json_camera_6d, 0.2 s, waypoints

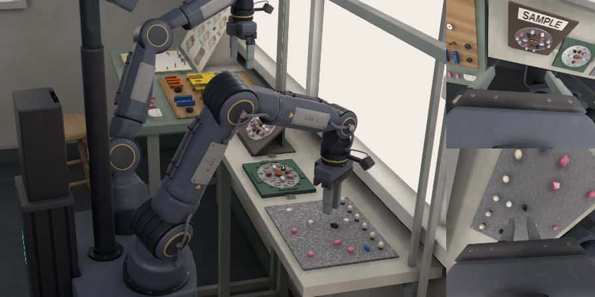R 262 140 1669, -1 91 41, -60 33 -73, 25. L 55 -269 2059, -1 91 41, 37 38 -85, 110. Base. Camera 857, 1 -91 -41
{"right": {"position": [0.262, 0.140, 1.669], "rotation": [0.802, 0.252, -0.542, -0.598, 0.329, -0.731], "gripper": 0.025}, "left": {"position": [0.055, -0.269, 2.059], "rotation": [0.929, -0.144, 0.340, 0.369, 0.382, -0.847], "gripper": 0.110}, "base": [0.000, 0.000, 0.000]}

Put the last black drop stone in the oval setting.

{"right": {"position": [0.267, 0.156, 1.657], "rotation": [0.792, 0.250, -0.557, -0.610, 0.319, -0.725], "gripper": 0.025}, "left": {"position": [0.055, -0.269, 2.059], "rotation": [0.929, -0.143, 0.340, 0.369, 0.383, -0.847], "gripper": 0.110}, "base": [0.000, 0.000, 0.000]}
